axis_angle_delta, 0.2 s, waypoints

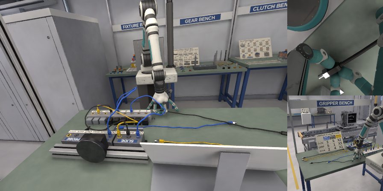R 415 81 11, 0 2 -100, 99 -17 0, 13, tips 0 -16 132, 99 -32 139, 8 11 131, -8 11 131, -101 -33 139. Base. Camera 1152 87 473, -90 -14 -41, -10 99 -11

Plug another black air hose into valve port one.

position: 0.8 -0.4 1.8; rotation: 0.89 -0.02 0.45 5.5; gripper: 0.0; thumb: 0.0 1.1 -0.8; index: -0.6 0.2 0.3; middle: -0.4 -0.7 -0.6; ring: 0.4 -0.7 -0.5; little: 0.1 0.0 0.1
